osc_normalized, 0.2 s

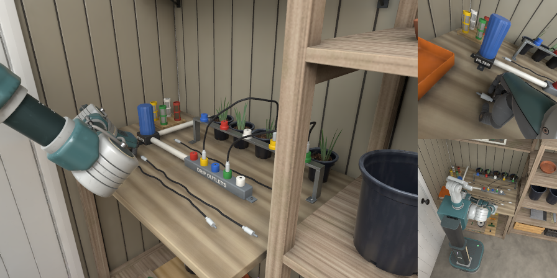R 463 166 -4, -1 28 -96, 100 1 0, 14, tips 17 26 106, 17 67 107, 7 44 74, -10 40 66, -22 39 60. Base. Camera 113 -748 480, 57 71 -41, 78 -63 -2

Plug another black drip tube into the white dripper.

[0.003, 0.002, 0.006, 0.000, 0.000, 0.000, 0.73, 0.001, 0.011, -0.002, 0.001, -0.009, -0.001, 0.000, 0.000, 0.000, 0.000, 0.000, 0.000, 0.000, 0.000, 0.000, 0.000, 0.000, 0.000]
